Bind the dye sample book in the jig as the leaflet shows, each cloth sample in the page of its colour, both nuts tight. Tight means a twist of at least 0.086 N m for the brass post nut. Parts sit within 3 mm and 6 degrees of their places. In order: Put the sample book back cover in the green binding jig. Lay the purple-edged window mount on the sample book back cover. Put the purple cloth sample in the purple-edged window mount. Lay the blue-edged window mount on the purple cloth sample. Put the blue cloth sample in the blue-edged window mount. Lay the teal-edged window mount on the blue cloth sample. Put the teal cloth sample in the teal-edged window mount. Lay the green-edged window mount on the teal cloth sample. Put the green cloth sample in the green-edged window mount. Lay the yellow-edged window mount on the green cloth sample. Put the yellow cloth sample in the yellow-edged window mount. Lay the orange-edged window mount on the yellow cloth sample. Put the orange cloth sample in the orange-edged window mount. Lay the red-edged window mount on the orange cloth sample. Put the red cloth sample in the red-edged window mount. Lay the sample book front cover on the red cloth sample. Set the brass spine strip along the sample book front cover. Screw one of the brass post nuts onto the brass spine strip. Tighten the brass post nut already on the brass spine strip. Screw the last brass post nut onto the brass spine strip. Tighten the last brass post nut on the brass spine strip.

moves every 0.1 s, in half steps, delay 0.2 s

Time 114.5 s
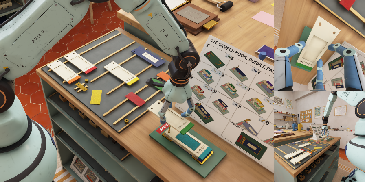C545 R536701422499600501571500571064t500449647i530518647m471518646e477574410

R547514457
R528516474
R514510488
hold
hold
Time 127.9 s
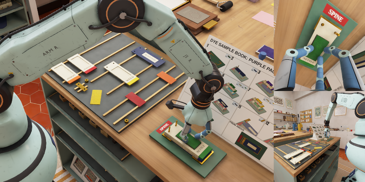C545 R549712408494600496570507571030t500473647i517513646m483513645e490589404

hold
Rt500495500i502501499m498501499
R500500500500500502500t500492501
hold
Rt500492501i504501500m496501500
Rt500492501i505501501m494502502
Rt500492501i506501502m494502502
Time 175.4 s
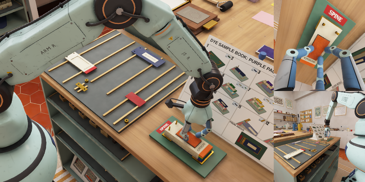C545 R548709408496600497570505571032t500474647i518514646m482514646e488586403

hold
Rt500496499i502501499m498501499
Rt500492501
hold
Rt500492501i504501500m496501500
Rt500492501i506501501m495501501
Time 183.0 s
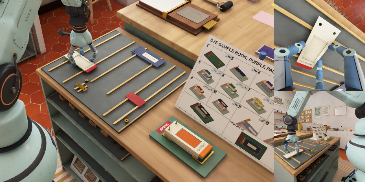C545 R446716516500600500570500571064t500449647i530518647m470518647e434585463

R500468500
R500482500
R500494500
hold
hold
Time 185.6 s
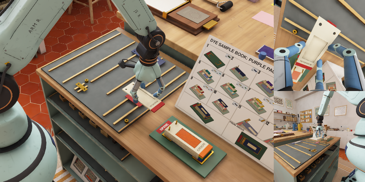C545 R513702446499600501570500571064t500449647i529518647m470518647e467569422

R576498425
R574500425
R574500425
R570502428
R560506437
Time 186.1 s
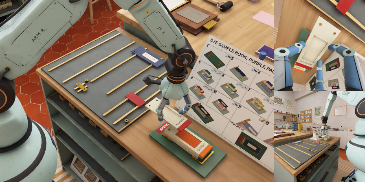C545 R534701425500600502570499572064t500449647i529518647m470518647e477574410

R546514454
R529518472
R514512486
hold
hold
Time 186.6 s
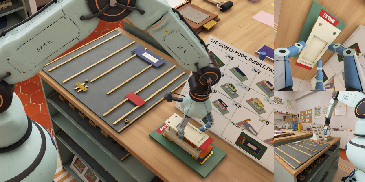C545 R549704410500600502570499572064t500449647i529518647m470518647e485581403

hold
hold
R498506500
R498512500500502500500
R500512500
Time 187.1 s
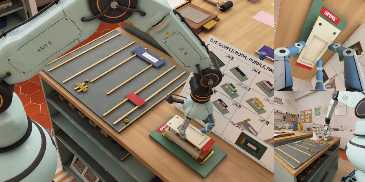C545 R549704409500600501570499571064t500449647i529518647m470518647e486582402

R500510500
R500506500
R500504500
hold
R500502502
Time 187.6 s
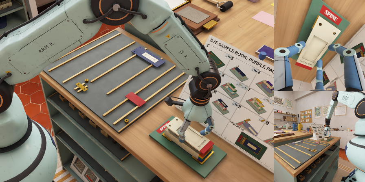C545 R549707409500600501571499571064t500449647i529518647m470518647e487583403

hold
R498500500
hold
R498502498
R500502498
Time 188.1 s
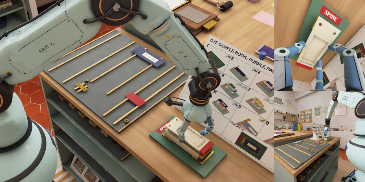C545 R549707409500600501571499571064t500449647i529518647m470518647e487583403

R502502500
hold
hold
hold
R500508500500498500500
R500518502500496500500
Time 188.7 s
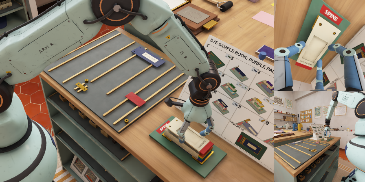C545 R549708409500600501571499571064t500449647i529518647m470518647e487584403

R500516502
R502508500
hold
hold
hold
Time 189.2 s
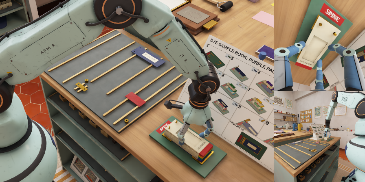C545 R549711410500600501569499572064t500449647i529518647m470518647e488586403

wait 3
Rt500488500i512507501m488507501
Rt500486499i513508501m487508501
Rt500483498i513508501m487508501
Rt500491499i512507499m488507499
Rt500497501
Rt500499502i505502499m496502499
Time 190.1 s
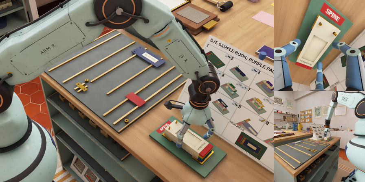C545 R549711410500600501569499572095t500433646i542526648m457525648e488586403

Rt500498501
Rt500496500
Rt500495500
Rt500495500
Rt500495500
Rt500494499
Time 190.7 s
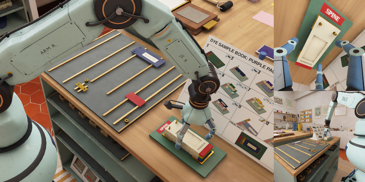C545 R549711410500600501569499572107t500428647i549529647m451528647e488586403

R500498500t500506500i496497500m504497500
R500486500t500520500i491494500m510494500
R498472502i491494500m510494500
R491464507t500514499i490494500m510494500
R481464517t500509499i490494499m511494499
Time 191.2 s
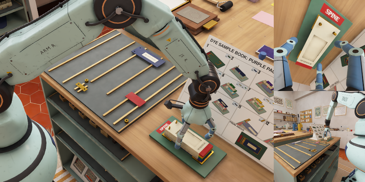C545 R549709410500600501569499572099t500431648i545526647m455526647e488585403

R465472533t500509500i489494500m511494500
R448482549t500509500i495497500m505497500
R436490559t500512500i495498500m504498500
R429496566t500512500i497499500
R426500570t500512500m502499500
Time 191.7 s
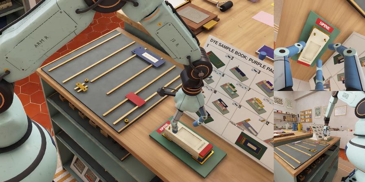C545 R541701417500600501569499572063t500451647i531517647m470517647e481576406

R426502572500502502500t500501500i496497499m504498499
R430506572t500504499i492495498m508495498
R434508575t500502500i498499500m501499500
R437510577500500500500t500507499i497498499m503498499
R441514578t500501500i503502500m497502500
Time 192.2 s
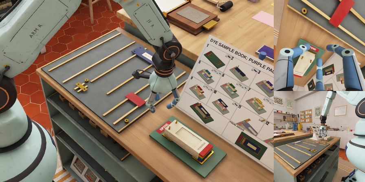C545 R522701436500600501570500571047t500463647i525514646m475515646e471570417

R446520573t500502501i504502501m496502501
R456526562t500500501
R471530542t500501500
R484528522
R493518509
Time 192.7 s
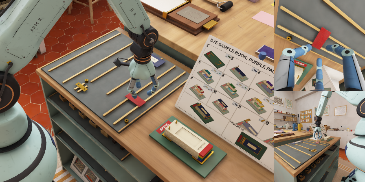C545 R506706456501600500570500571047t500468647i527515647m473515646e465572428

hold
hold
hold
R502510498
R502518498
